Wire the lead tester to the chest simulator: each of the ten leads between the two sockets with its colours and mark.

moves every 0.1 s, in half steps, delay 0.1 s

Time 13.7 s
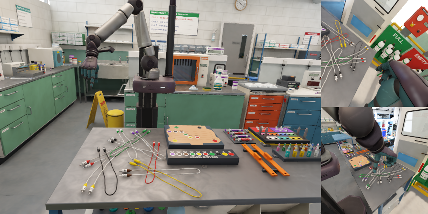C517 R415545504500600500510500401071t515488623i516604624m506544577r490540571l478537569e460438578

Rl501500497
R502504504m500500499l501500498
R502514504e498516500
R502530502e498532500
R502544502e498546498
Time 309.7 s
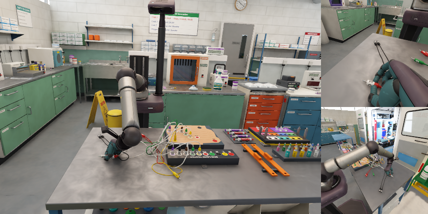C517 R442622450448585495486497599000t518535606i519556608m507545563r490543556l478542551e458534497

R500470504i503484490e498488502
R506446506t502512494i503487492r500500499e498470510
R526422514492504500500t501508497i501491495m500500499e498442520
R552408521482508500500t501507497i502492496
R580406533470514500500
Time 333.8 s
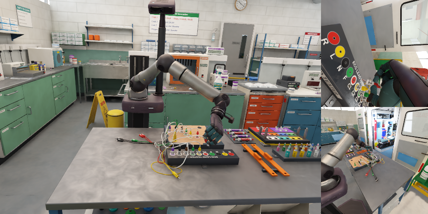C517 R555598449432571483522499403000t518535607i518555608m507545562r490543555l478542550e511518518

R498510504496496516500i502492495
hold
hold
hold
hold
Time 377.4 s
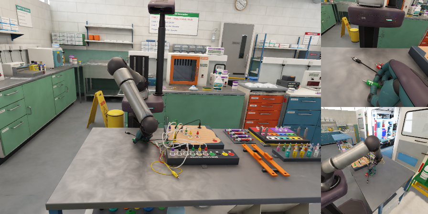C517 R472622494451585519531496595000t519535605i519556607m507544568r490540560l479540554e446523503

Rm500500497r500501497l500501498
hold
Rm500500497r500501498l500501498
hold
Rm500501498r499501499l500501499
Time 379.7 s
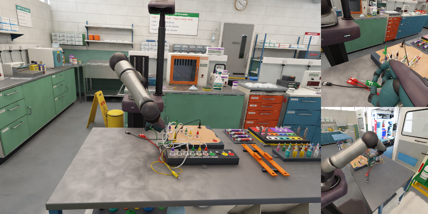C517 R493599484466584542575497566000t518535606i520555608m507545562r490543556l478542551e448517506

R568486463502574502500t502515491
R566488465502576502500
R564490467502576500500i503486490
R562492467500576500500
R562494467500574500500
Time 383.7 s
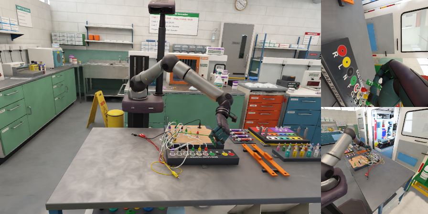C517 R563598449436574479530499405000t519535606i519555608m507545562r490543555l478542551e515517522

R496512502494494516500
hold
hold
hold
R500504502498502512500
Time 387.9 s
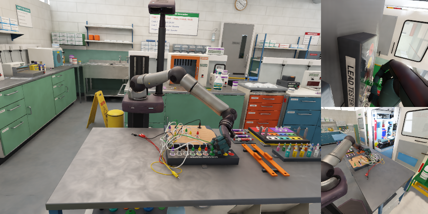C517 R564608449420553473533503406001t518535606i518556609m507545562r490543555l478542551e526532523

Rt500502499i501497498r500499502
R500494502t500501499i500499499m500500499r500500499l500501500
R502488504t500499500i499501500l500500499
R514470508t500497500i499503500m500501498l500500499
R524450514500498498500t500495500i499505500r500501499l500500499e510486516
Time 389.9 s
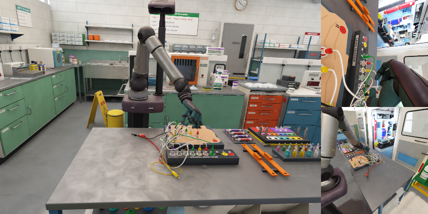C517 R538588470470583452585500447011t518528606i517566608m506543574r490540566l479539560e479481541

R436498535526454486500
R438500533526456488500
R440500531526456490500
R440502531528454492500
R438502531530452494500
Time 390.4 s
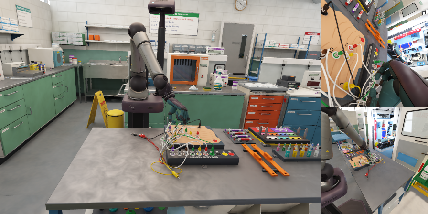C517 R525588477493593463598500480011t518528606i517566608m506543574r490540566l479539560e466476549

R434502533532450496500
R430504535534446498500
R426508537538440502500
R420510539540436505500
R417514541540434509500
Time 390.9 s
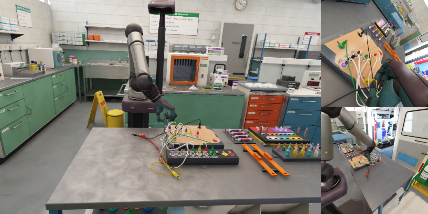C517 R509590487504600492596498526011t518528606i517566608m506543574r490540566l479539560e461479543

R415518543538434514500
R415526547536434518500
R413536549536434522500
R411550553532434526500
R411564553528438528500
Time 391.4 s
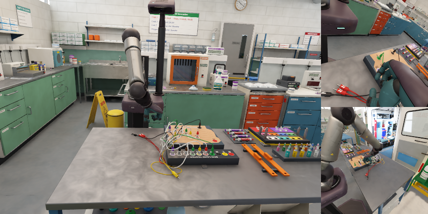C517 R491595497490598516575497566011t518528606i517566608m506543574r490540566l479539560e459485532

R423576547522448524500
R440580537516458518500
R462574522508474512500
R478558514504486506500
R490534508
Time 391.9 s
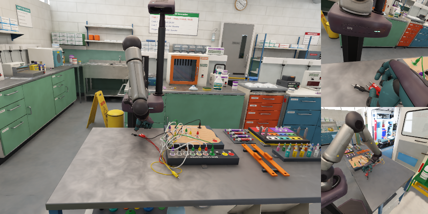C517 R475610506469592523550496586011t518528606i517566608m506543574r490540566l479539560e462495520

R496516504
hold
hold
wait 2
R480512510
R464526518498502502500
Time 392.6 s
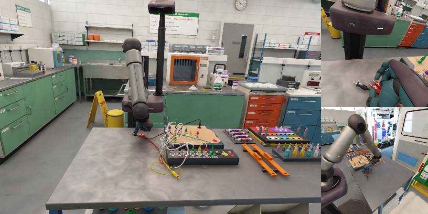C517 R475614506468592523549496587011t518528606i517566608m506543574r490540566l479539560e463498518

R460538520498504502500
R472540514
R486532506500502500500
R498520502
R502510500
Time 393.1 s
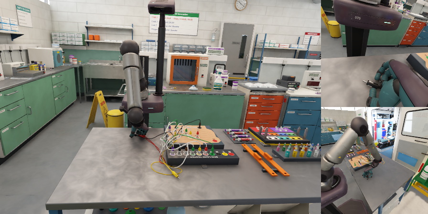C517 R469621509468592523551496586011t518528606i517566608m506543574r490540566l479539560e460501515

R500510500
R500510500
hold
hold
hold
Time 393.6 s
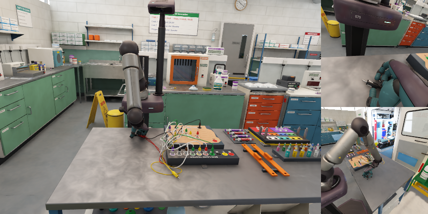C517 R469621509470593523551495586011t518528606i517566608m506543574r490540566l479539560e459501514

Rt500505500i501495500
hold
Ri501494500
Ri501494500
Rt500501500i501495500
Rt500497500i500494500
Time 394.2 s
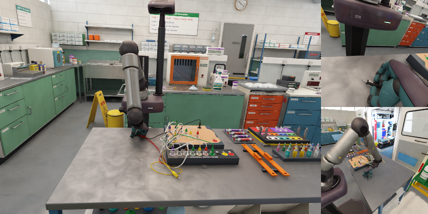C517 R469622509470593523551495586003t518533606i518560608m506543574r490540566l479539560e459501515

Rt500496500i500494500
Rt500500499i500498499
Rt500506498i501497497m500500499r500501499l500500498
Rt501510496i502495495m500500497r500500497
Rt501509496i502493495l501500497
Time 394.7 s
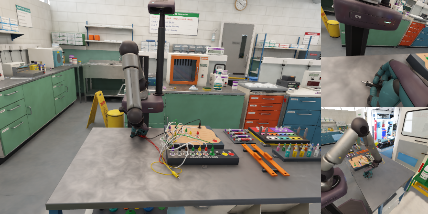C517 R469622509470593523551495586001t518532606i519554608m506543574r490540565l479539559e459501515

Rt500509496i501490494m500500497r500500497
Rm500500497r501500497l501501498
Rt501508496m500500497l501500498
Rm500500497r500500497l500500498
hold
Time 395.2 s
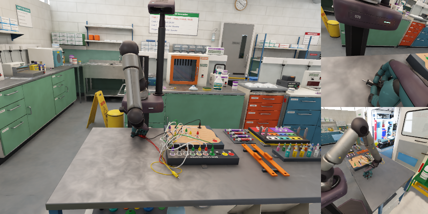C517 R470622509470593523551495586000t518534606i519555608m506543569r490540562l479540556e460501514

R496504500t501513493i503487491m500500497r500501497l500500498
R496496502t501514492i503485490m500500497l500501498
R498480500500502504500t501515492i503484490r500501498
R504456500m500501498r500501498l500501498
R518430492498510500500t501511494i502488493
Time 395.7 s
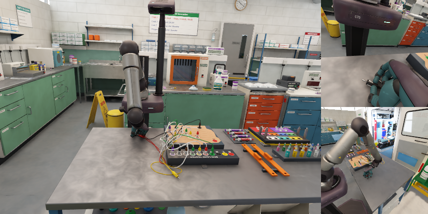C517 R469621508469592523551496586000t518534606i519555608m506543564r490541558l478540553e460501515

R538408480496524496500t500507496i501492495m500501498r500501499l500501498e505452546
R560402463492542492500m500501499r500502499e503454550
R581408453488556488500t500508496i501491495
R593424447486566486500t500510495i502490493
R595440445484570488500t501511494i503488492
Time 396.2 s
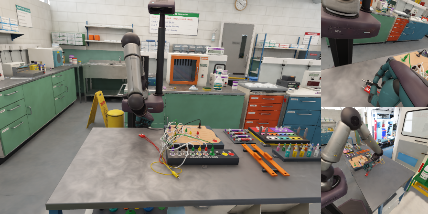C517 R480602503477594524569498573001t518534607i519555609m506545562r490542556l478542550e460491525

R593456447484574490500t501513493i503487491
R589468449486574492500t502514492i502486490
R587474451488576496500t502516491i504485489
R587480451490576498500
R585484453492576500500
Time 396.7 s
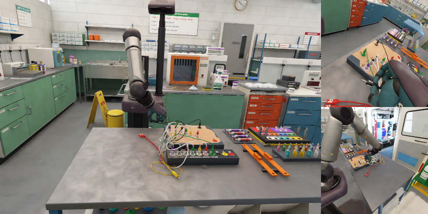C517 R502592491496598521597498526001t518534607i519555609m506545562r490543556l478542550e461484534

R583486453494576500500
R581488455500576500500
R581490455504578498500
R581494455508576496500
R581496453510576494500e546500499
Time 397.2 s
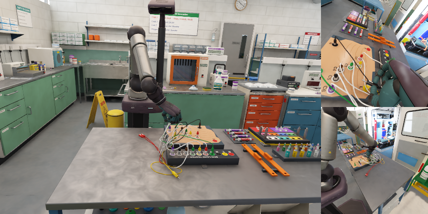C517 R522589481507598518595499468001t518534607i519555609m506545562r490543556l478542550e466481539

R581496451512574490500e550504493
R581498451512574486500
R581500453514574482500
R585504453514572480500
R587506451514572476500
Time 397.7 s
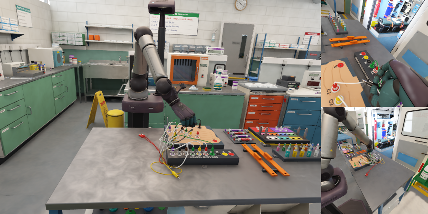C517 R542588470526595519562499421001t518534607i519555609m506545562r490543556l478542550e477482539

R593508449510570472500
R599512445508568470500
R607516443504564470500
R605520447502556474500
R593522451500544480500e557560453
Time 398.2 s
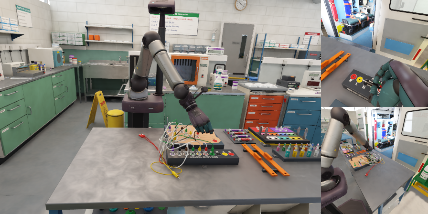C517 R568590456555584504508499400001t518534607i519555609m506545562r490543556l478542550e490491530

R578522461500530486500
R556518471
R530512482498504502500e530530486
R504504492500496512500t501513493i503488492e506516488
R490498498500490524500t501508496i502492495e478512476
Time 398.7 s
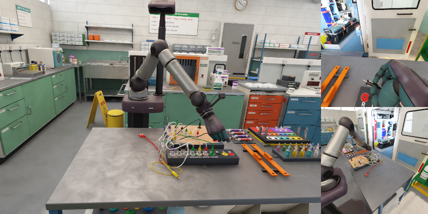C517 R582594449560579495491500400001t518534607i519555609m506545562r490543556l478542550e499499526

R482494498501486540500e458520461
R482496502503480552500e459528455
R482496504503474562500
R484498506501472566500
R486498504495472568500
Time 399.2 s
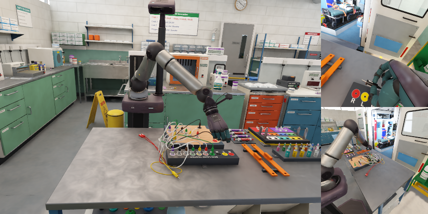C517 R578594448534594500503499400001t518534607i520555609m506545562r490543556l478542550e493503519

R490500504491472568500
R490502504489472568500
R488504504487474568500
R488508506483474566500
R488510506481474564500
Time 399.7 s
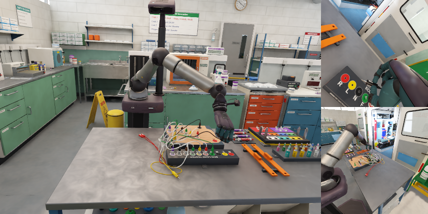C517 R574595448482598495525500403001t518534607i520555609m506545562r490543556l478542550e502509519

R488514508479474562500t501509496
R488516506477476558500e562530523
R492518508479478550500e556528523
R494518506481482542500
R494520506484486532500
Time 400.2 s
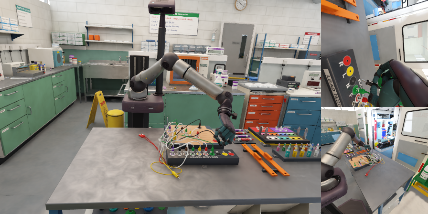C517 R570597449443577472543499410001t518534607i520555609m506545562r490543556l478542550e515514524

R496516504488490522500
hold
hold
R496500502
hold
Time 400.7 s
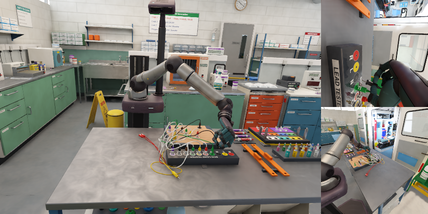C517 R570600449434565462550500413001t518534607i520555609m506545562r490543556l478542550e520518526

hold
R498498502
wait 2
R502502502494500512500
R506506500488502524500
R510510502484502530500
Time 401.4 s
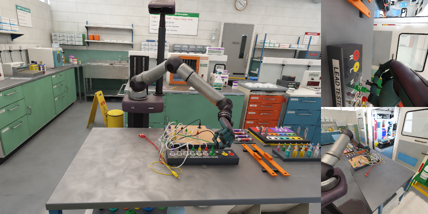C517 R570600448433564462550500413001t518534607i520555609m506545562r490543556l478542550e521518526

R508510502484502528500
R504510502490500518500
R500510502
R496508500
R498508502
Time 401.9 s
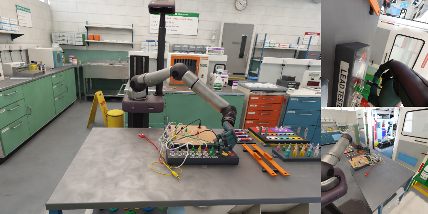C517 R571602448423547457549500413001t518534607i520555609m506545562r490543556l478542550e528528528

R498506502
R498506502
hold
hold
hold
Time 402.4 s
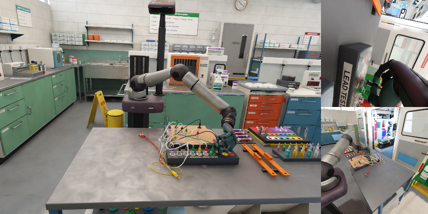C517 R571604448423547457549500413001t518534607i520555609m506545562r490543556l478542550e529529528

Rt502509496i500491495
Rt502511495i501489494
Rt503513494i502488493
Rt502511495i502490494
Rt503513493i503488492
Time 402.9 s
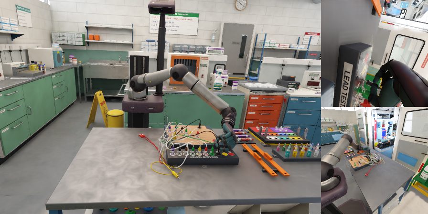C517 R571604448423547457549500413001t518534607i519555609m506545562r490543556l478542550e529529528

Rt503514492i503487491
R496498502t503516491i504485490
R498492502506500502500t503517490i504484489
R496490500508500504500
R496490498t502514493i503488492
R496496498t501509496i502492495
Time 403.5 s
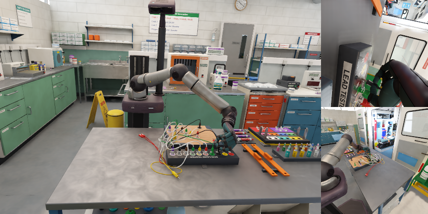C517 R571603448423548458549503413001t519534607i519554609m506545562r490543556l478542550e528529528

R496502498
R496506500
R496506502
R498504502
hold
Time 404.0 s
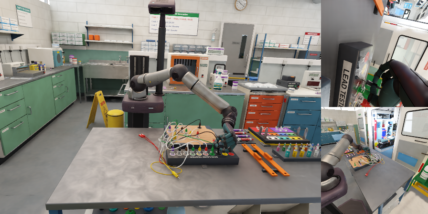C517 R571604448422547459549504413001t518534607i520554609m506545562r490543556l478542550e528529527

hold
hold
R506500510t502510495i501490494l501500501
R510502514t502515492i502486490m500500501
R510504516t502514492
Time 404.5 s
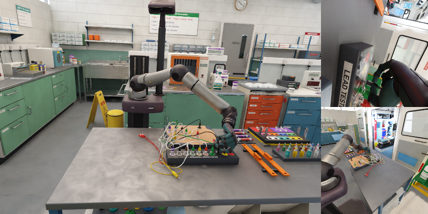C517 R571604448422547459549504413001t518534607i522555610m506545562r490543556l478542551e528530527

R504506510t502517491i500483487
R500508506t504519489i504481486
R498510504t504521487i505480484m500500499
R498512506502500496500t504523485i505478482
R498516506504500494500t505525483i506476480
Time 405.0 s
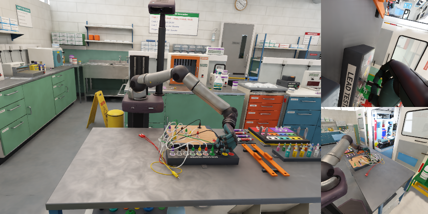C517 R572605449422547459549504413000t517535607i518555609m506545563r490543556l478542551e529531528

R496516506506500490500i506476479
R496520506506500490500
R496522506
R498526506
hold
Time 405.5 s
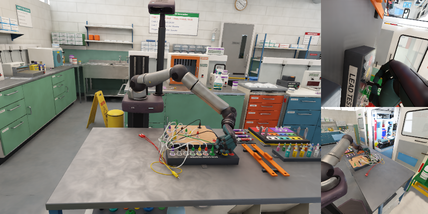C517 R572607449425553460549503413000t516536606i518555610m506545562r490543556l478542551e528530527

Rt505524483i506476480
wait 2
R500508504t504521486i505479483
R500500502t503517490i504482487r499501499l500501499
R500496502t503512493i503486491
R500492502t502509495i502489493
